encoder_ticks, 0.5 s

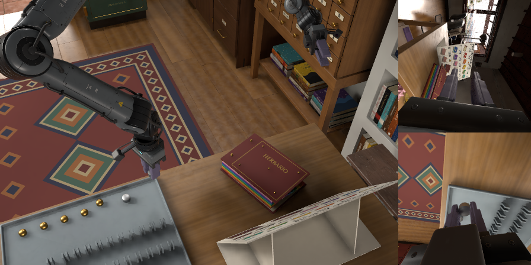R joints 32 75 -90 112 -38 -31 31, 215 -382 105, 0 0 -100, 99 -16 0, 24. L joints 12 62 -73 89 33 33 -42, 430 260 225, 68 -73 -8, -2 -13 99, 29. Torso joints 685. Base. Camera 801 -876 1081, -43 53 -73, 79 62 -2
2408,2903,1024,3327,1618,1694,2399,24,2179,2750,1222,3062,2429,2427,1566,29,685,0,0,2048

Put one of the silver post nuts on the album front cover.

2496,2827,977,3326,1545,1667,1979,0,2179,2750,1222,3061,2429,2427,1566,29,686,0,0,2048
